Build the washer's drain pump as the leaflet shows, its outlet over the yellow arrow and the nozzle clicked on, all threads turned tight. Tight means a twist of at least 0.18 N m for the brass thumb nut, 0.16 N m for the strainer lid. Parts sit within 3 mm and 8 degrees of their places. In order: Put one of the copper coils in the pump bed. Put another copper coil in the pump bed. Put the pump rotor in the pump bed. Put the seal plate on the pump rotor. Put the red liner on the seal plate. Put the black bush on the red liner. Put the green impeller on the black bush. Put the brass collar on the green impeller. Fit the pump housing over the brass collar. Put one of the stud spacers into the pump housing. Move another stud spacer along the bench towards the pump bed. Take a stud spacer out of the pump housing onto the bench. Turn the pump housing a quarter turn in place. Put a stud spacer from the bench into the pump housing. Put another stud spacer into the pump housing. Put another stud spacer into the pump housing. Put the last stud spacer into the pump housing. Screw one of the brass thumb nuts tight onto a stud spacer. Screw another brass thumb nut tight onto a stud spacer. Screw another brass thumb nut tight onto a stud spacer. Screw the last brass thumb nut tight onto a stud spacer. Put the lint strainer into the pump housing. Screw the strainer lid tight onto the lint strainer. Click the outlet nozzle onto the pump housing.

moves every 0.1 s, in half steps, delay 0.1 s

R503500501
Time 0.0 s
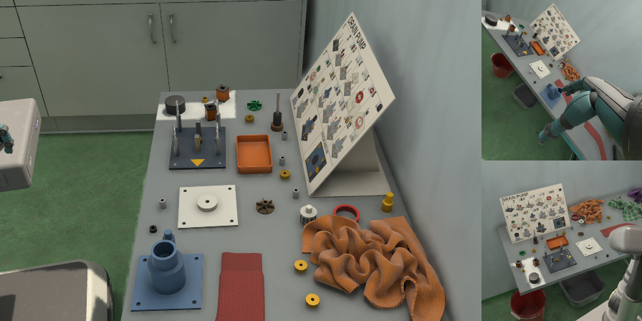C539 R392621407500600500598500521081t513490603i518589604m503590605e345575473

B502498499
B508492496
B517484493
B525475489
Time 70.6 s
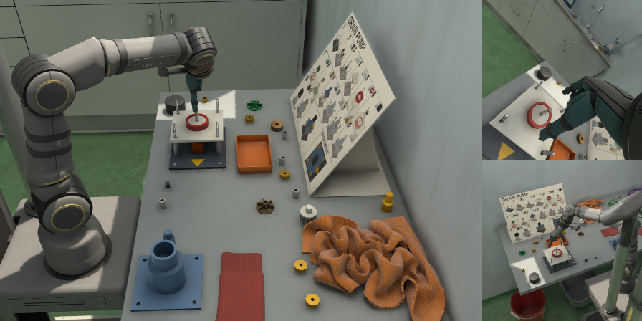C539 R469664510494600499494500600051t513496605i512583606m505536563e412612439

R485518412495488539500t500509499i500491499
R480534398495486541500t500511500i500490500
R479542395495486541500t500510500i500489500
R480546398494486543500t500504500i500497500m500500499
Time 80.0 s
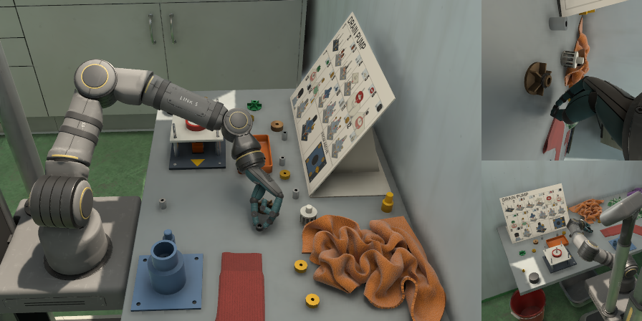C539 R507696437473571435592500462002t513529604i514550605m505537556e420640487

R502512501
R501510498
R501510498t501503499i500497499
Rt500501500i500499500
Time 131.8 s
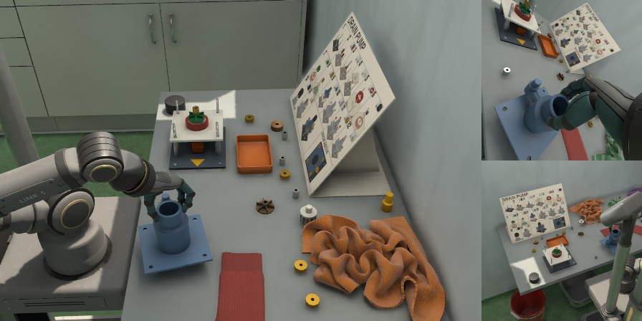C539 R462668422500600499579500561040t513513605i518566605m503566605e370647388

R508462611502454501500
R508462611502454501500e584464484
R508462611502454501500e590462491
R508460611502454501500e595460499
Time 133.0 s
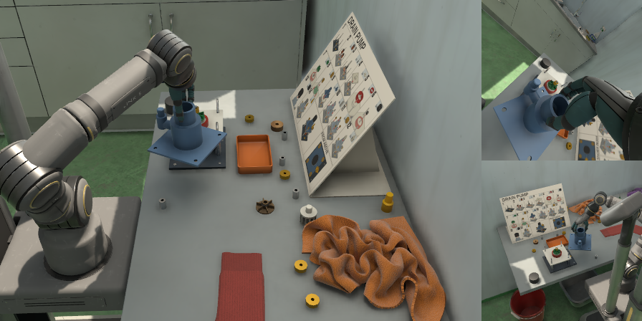C539 R466649478500600499509501600040t513513604i519566606m504567605e415626395

R508462611503454499500e574470596
R510464611502454501500e571478603
R508468611502456501500e570488610
R507480597501458498500
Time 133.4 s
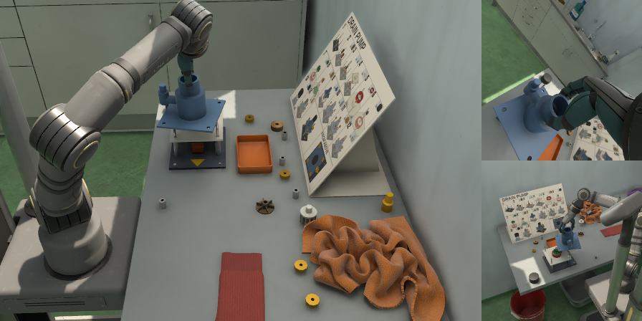C539 R468643497499600500482500598040t512513604i519566606m504567605e427620412

R503494579501462498500
R501514552501474498500
R500528532
R500530515t502519496
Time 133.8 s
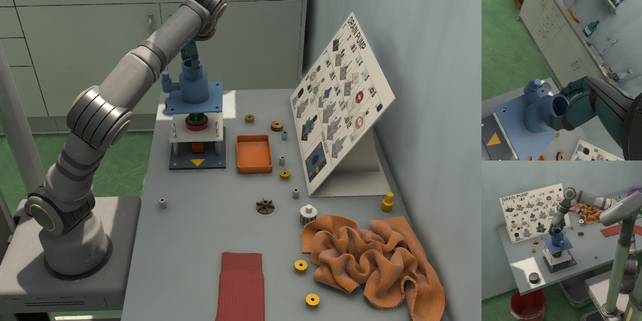C539 R468643510500600499463500593040t512513604i519566606m504567605e437621426

R500522506
R502514501
R501508498
hold
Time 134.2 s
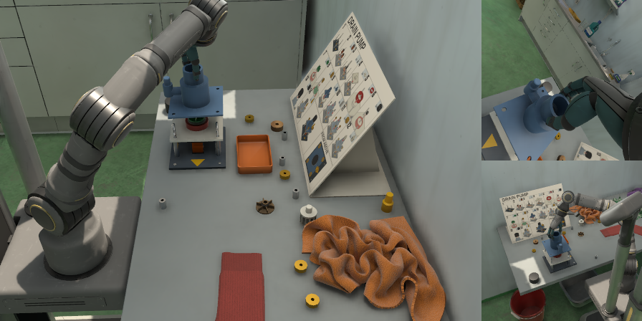C539 R468646512500600500462500593040t513513604i519566606m504567605e439621426

Ri498487498
hold
Rt502518497
Rt502519496
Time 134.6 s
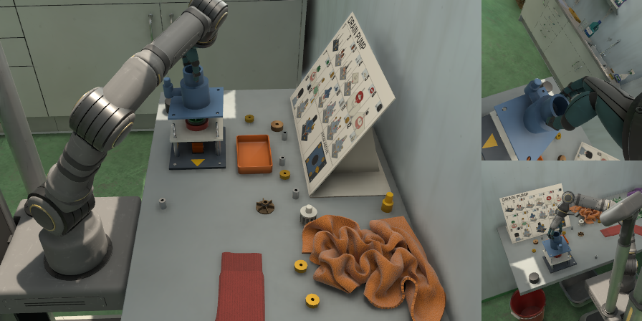C539 R468647511500600500462500593041t513513604i517566606m504567605e438621426

hold
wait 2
R499496497
hold
Rt500518496
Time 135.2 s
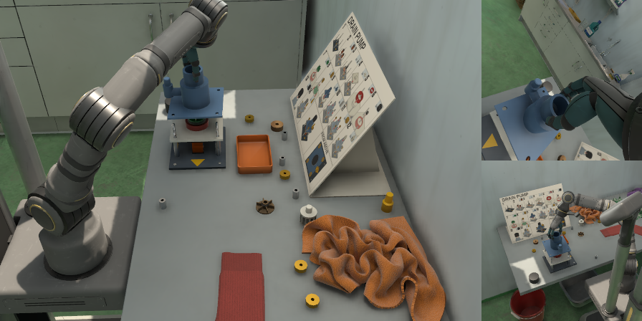C539 R468647511500600500462500593040t514513604i517566606m504567605e438621426

hold
hold
R501508498501498503500
R501518498500496504500
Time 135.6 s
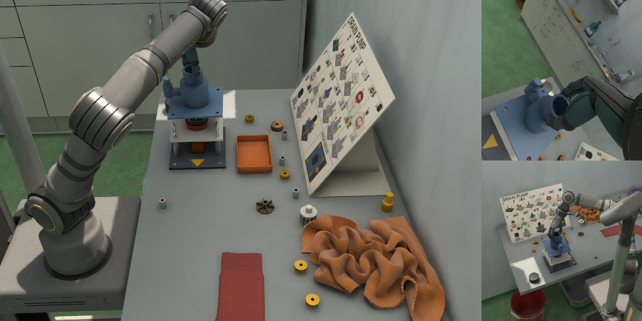C539 R468647511500600500462500593041t513513604i517566606m504567605e438621426

R502526501500494506500
R500526500500494506500
R500522500
R501516498
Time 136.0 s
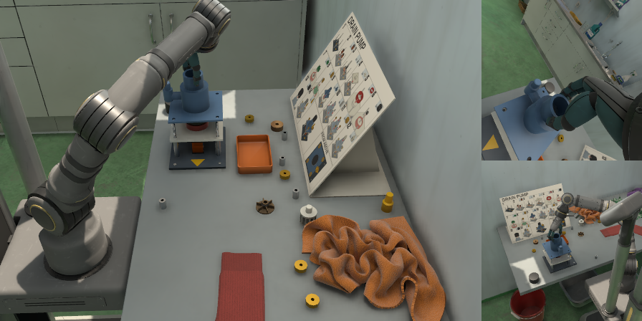C539 R468650512498600500460499592041t513513604i517566606m504567605e440622426

R501514498
R501514498
R501516498
R501518498
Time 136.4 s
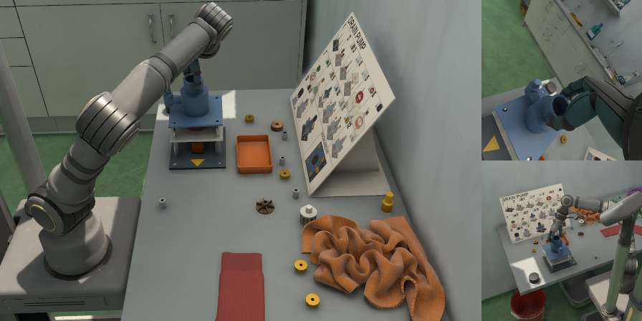C539 R468654512497600500459499591041t513513604i517566606m504567605e441623425

R501520498
R501520498
R501520498
R501520498
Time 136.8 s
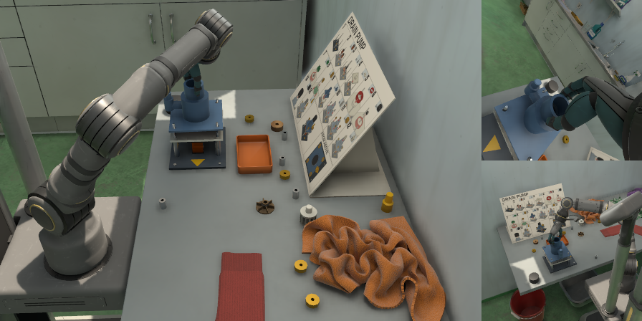C539 R468657512497600500459499591041t513513604i517566606m504567605e441623424

R501520498
R501520498
R501518498
R501516498
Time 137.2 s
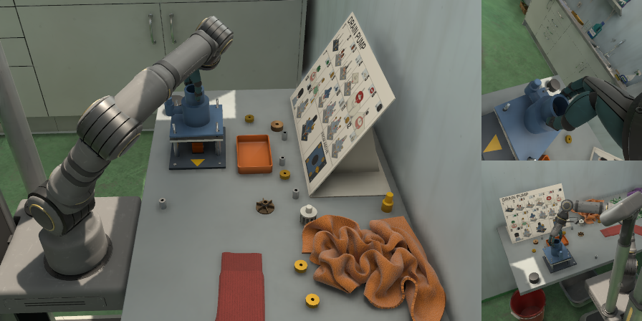C539 R468661512497600500459499591041t513513604i517566606m504567605e442624423

hold
hold
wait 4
Rt500509499i500494499m500497499
R501496498t499500500i500499500m500499500
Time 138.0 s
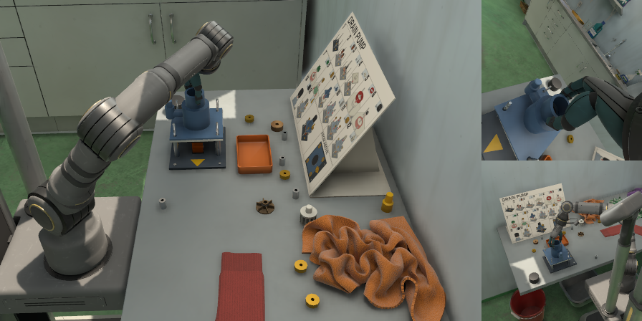C539 R468663512497600500459499591041t513513604i517566606m504567605e442624423

R501494498t500499500i500501500m500501500
R501490498t500499500i500501500m500502500
R500474496t500499500i500502500m500502500
R498458488t500498500i500503500m500503500
R490456461500498500500t500493500i500507500m500506500
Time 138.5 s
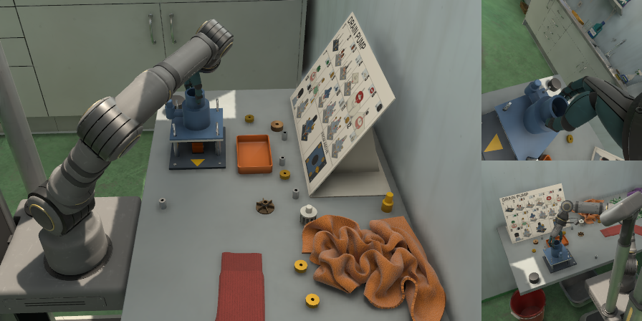C539 R468661511497600500459499591045t513511604i517568606m504569605e442624423

R481466428501496498500t500503500i500497500m500497500
R473496399501492498500t500506500i500489500m500489500
R469524384501492498500t500511500i500490500m500488500
R466548379498492499500t500505500m500495500
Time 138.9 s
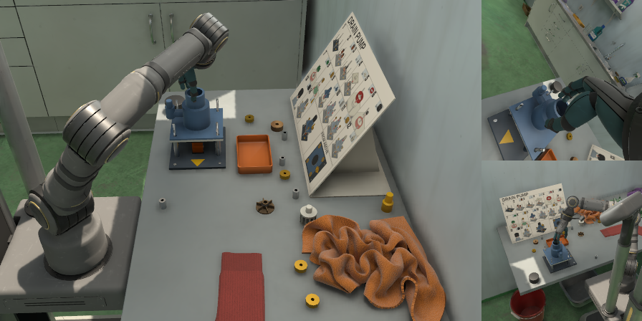C539 R466656502498600500458499591043t513511605i517567606m504567606e437623416

R467556377498492499500t500504500i500496500m500497500
R467558377498490499500t500500499
R467558377500490500500t501507499i500493499m500496499
R466560379500490500500t500501500i500499500m500499500e443560406
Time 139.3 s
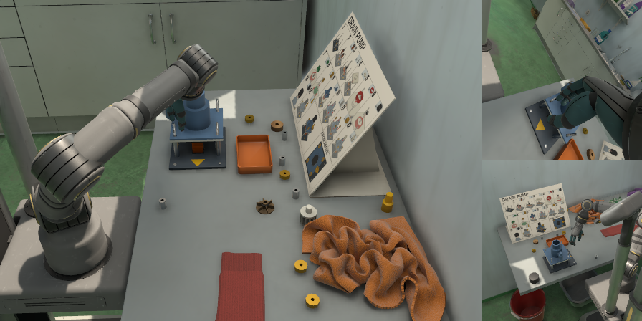C539 R460664482499600500453499588030t513517604i517560606m504560605e429627399

R467562382501492498500t500501501i500501500e439564415
R469568393499492497500m500501500e440562429
R475572411498492499500m500501500
R482568437
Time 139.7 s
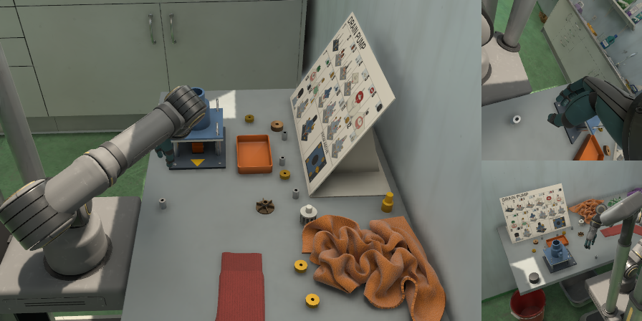C539 R454674462500600501449499586027t513519605i517559606m504559605e418638384

R491558464
R496540483
R500526494
R501514498
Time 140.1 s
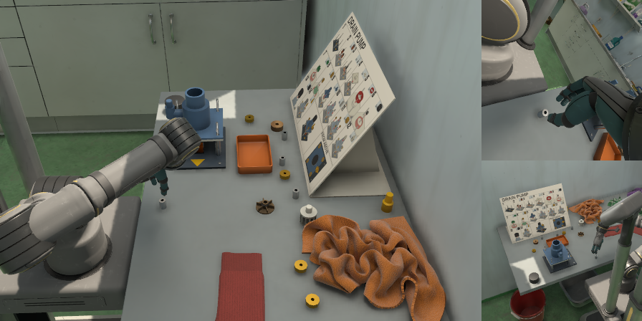C539 R452685454500600500447500585028t513519605i517559606m504559605e413643379

R502508501
hold
hold
hold
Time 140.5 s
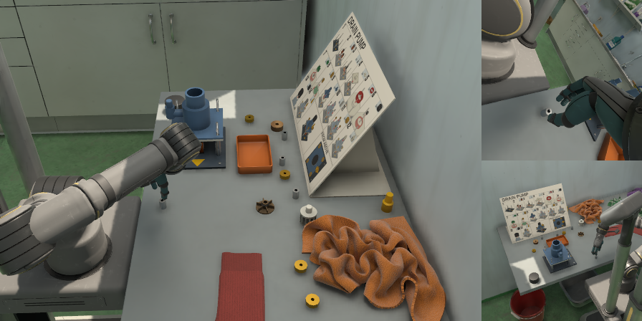C539 R452687454500600500447500585028t513519605i517559606m504559605e413643379

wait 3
R502500501
hold
hold
R501514503
R502528505
R502538505
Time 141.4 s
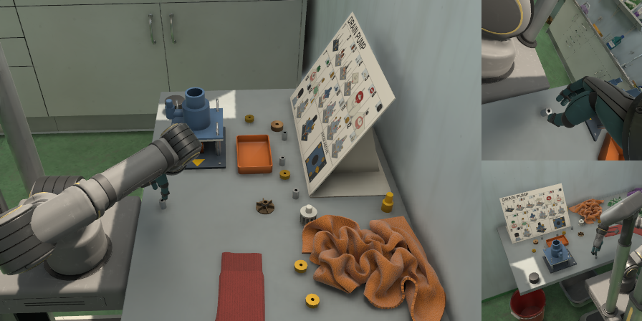C539 R452688454500600500447500585028t513519605i517559606m504559605e413643379

R502540505t500504500i500496500m500497500
R503536503t500507500i500494500m500492500
R502528501i500494500m500490500
R502518501t500506500i500494500m500495500
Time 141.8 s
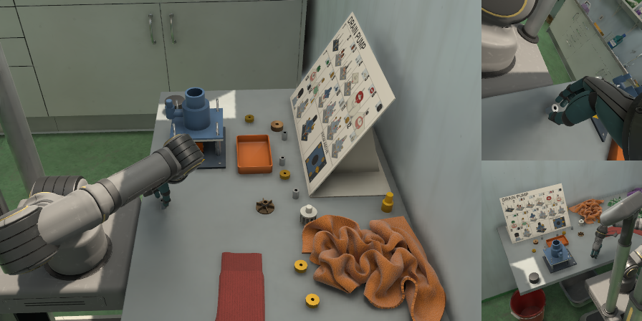C539 R452695455499600500447500585018t513524605i517555606m504554605e414643379

Rt500502500i500498500m500499500
Rt500506498i500496499m500499499
Rt500510497i500493498m500497499
Rt501512496i500492497m500496498
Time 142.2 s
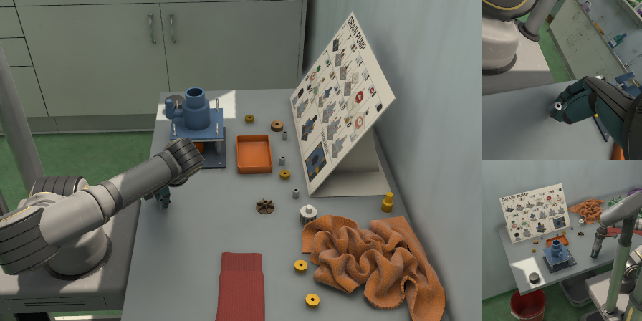C539 R452696455500600500447500585010t513528604i517551606m504551605e415644379

Rt501510497i500492497m500497499
hold
Ri499491497
hold
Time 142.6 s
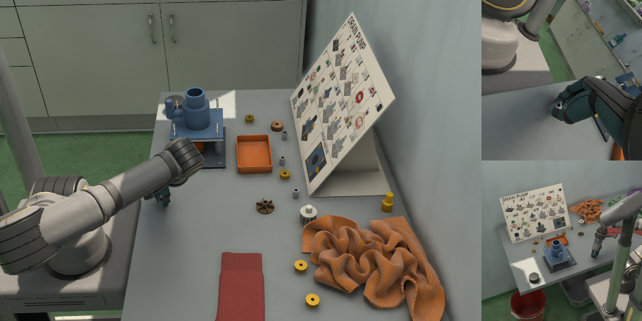C539 R452696455500600500447500585006t512530604i518551605m504547604e415644379

Rt503508497
R501490498
R501472498
R503444503e499498502
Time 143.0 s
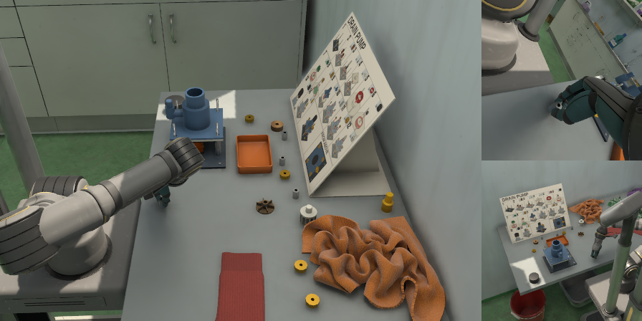C539 R452695455500600500447500585007t513530604i517551605m504547604e415644379

R509418510
R513410520500506500500
R519418527500518500500
R522438532500530500500
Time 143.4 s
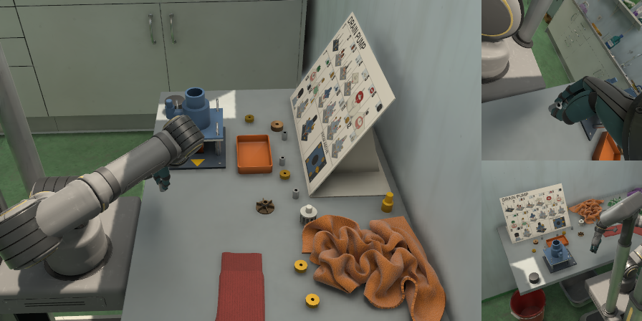C539 R454683457500600500449500586007t513530604i517551605m504547604e415642380

R523456533502540501500
R525468536502546501500
R526474536502550501500
R529478542500550500500
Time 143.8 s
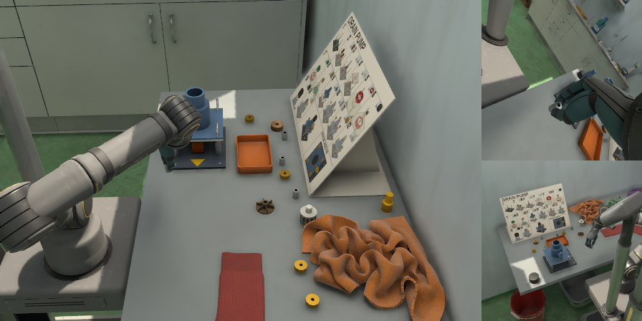C539 R458675463500600500470500595007t513530604i517551605m504547604e414636384

R530482544500550500500e484466528
R532484545500548500500
R534484546501548498500
R534484546501548498500
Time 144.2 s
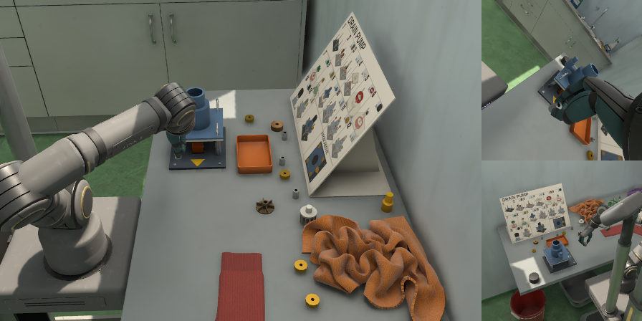C539 R463672470499600500498500600007t513530604i517551605m504547604e411630389

R533484547501550498500
R533484547502550501500
R533486547502548501500
R535486548502548501500
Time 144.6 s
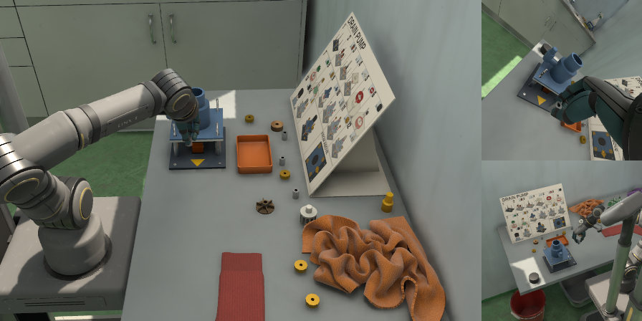C539 R468669478500600500527500596007t513530604i517551605m504547604e408623397

R533486547501548498500
R536484551501550498500
R538482556501548498500
R542482557500548500500
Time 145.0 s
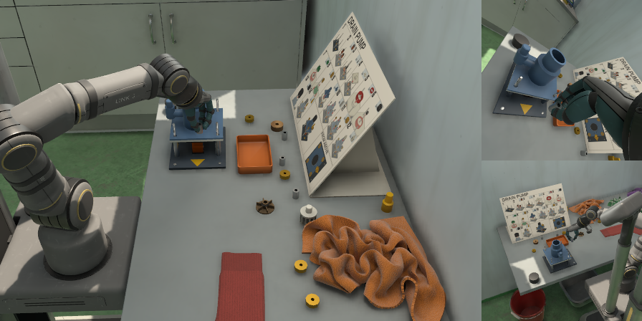C539 R474667486500600500553500585007t513530604i517551605m504547604e405617408

R540486557500548500500
R535492548500548500500
R526498538503546499500
R520502525503538499500
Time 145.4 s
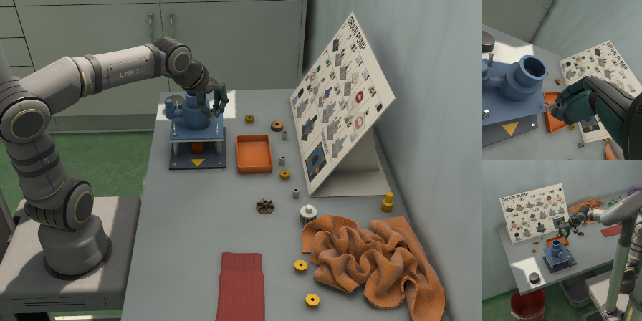C539 R480664496500600499575501567007t513530604i517551605m504547604e406613421

R513506516503528499500
R509510510500518500500
R505512504
R502512501
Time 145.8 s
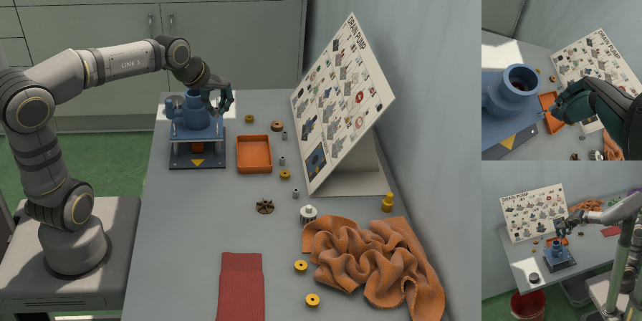C539 R482666499500600500584500554007t513530604i517551605m504547604e406612427

R501510498
hold
hold
hold
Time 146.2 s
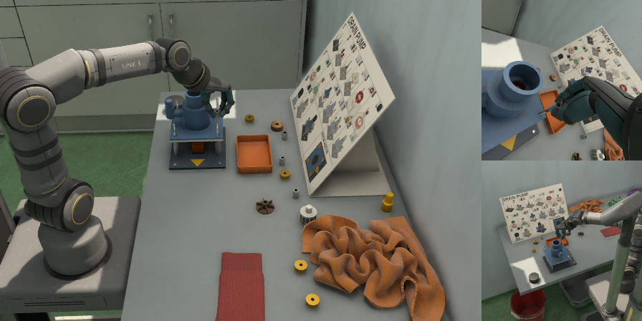C539 R482667499500600500585500553007t513530604i517551605m504547604e406612428

hold
R499502497503500499500
R499504497503500497500
R497504497507500494500
R499504497507500494500
R499506497507500494500
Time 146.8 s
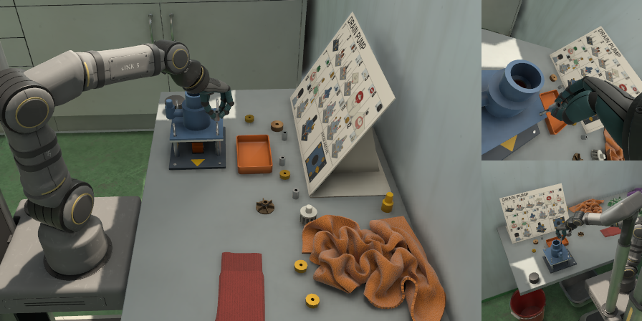C539 R482668499501600502585498553007t513530604i517551605m504547604e406612427

R500506496506500496500t502507498i500490497
R500508496
R501510498
R501514498
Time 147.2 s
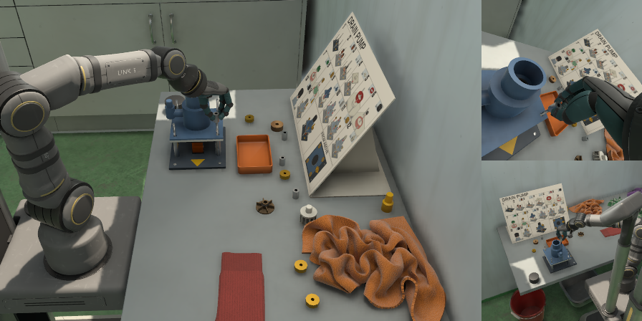C539 R482669499505600505585493553007t513529604i518550605m504547604e404612425

R501518498
R501524498
R501532498
R500536500
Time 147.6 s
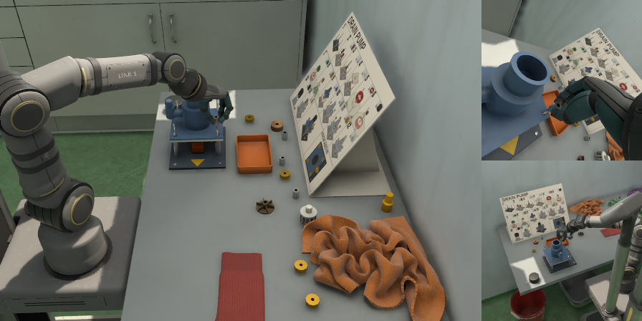C539 R482672499505600505585493553007t513529604i518550605m504547604e405612425

R501534498
R501526498
R501520498
hold
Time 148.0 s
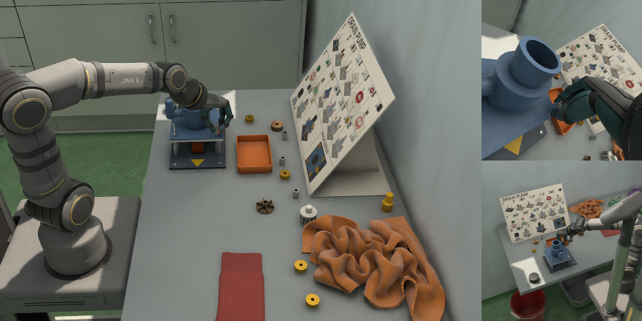C539 R482678499504600505585493553007t513529604i518550605m504547604e405612427

Rt503508498
R501502498
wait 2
R500500500t501504499i499495498
R500498500t499500500i500499500
R500496500t500499500i500501500m500501500
R503494499t501498500i500501500m500502500
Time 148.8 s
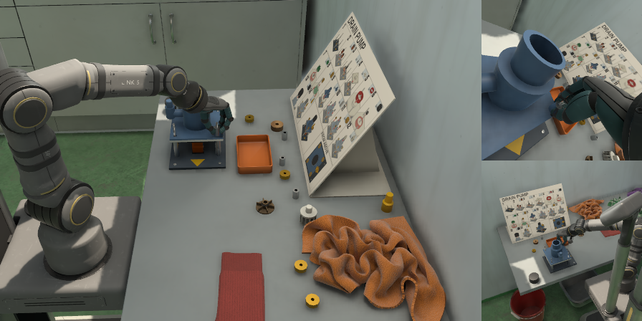C539 R482679499505600505585493553008t513529604i518551606m504547604e405612427

R503490499499500504500t501498500i500502500m500503500
R503488499494498509500t500497500i500503500m500504500
R504488500488496519500t500495500i500505500m500507501
R510490497483494526500t500498500i500501499m500504501
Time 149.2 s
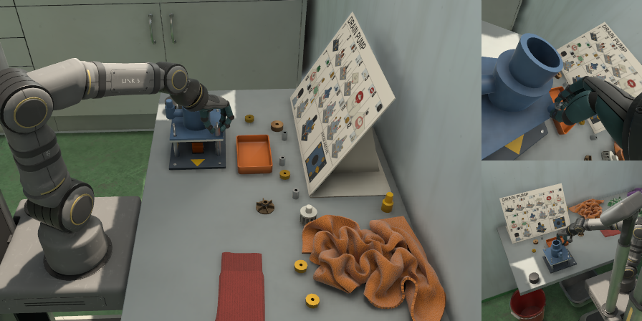C539 R482678499503600504585495553013t513526604i518554606m504550604e406612427

R522490487484486524500t500494500i500504499m500507501
R537488472490476515500
R563490450496470505500
R586496431501466498500
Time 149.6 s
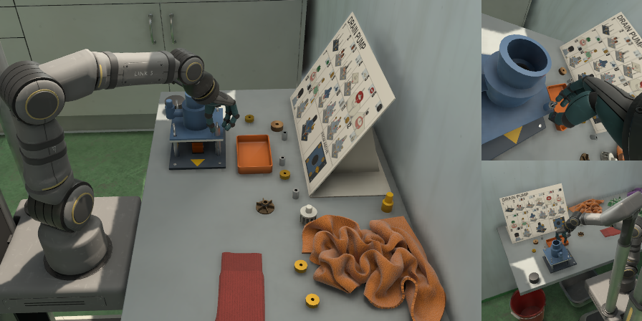C539 R484676497490599495580511559024t513521604i518558605m504558605e410612433

R599502419504462495500m500501500
R603506414506460491500
R606506413506456490500e566520572
R606506413506456490500
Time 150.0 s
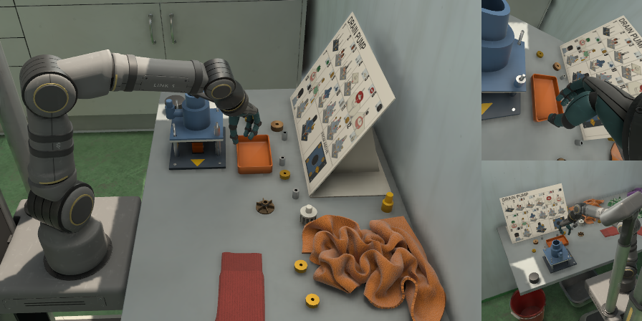C539 R499676484492600494566510574027t513519604i518559605m503559605e415613440

R605508415507456492500
R602512416507458492500
R590522424509460495500
R575534437509464495500
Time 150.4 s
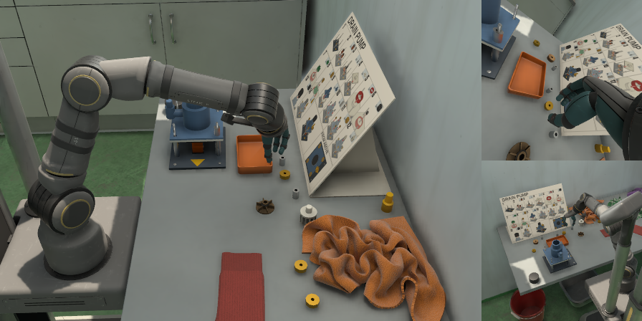C539 R517677470497600497546504589028t513519604i518559605m503560605e431619450

R550540455505476498500
R530542473
R513534488
R506524496
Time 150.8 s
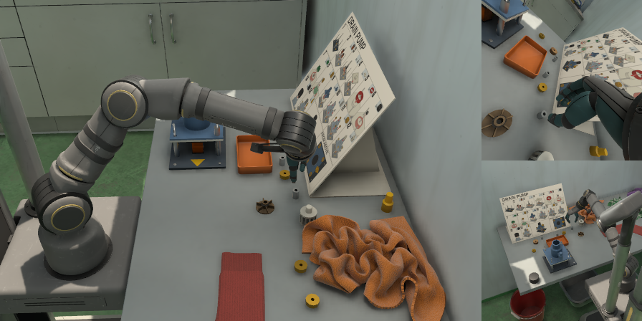C539 R527683462499600500531500595028t513519604i518559605m503560605e446628449

R501514498
R500508500
hold
hold
